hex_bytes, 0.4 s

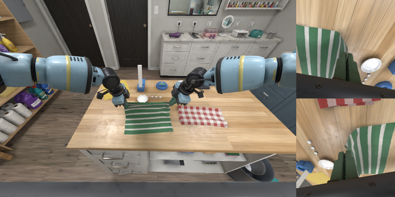R 132 434 399, -33 93 17, 6 20 -98, 3. L -124 446 392, 17 98 15, -5 -14 99, 3. Base. Head 0 45. Camera 1395, 0 71 71, 100 0 0

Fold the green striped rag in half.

83E91D88F98975E75DF6381A71D86961C813857F69800800800800800
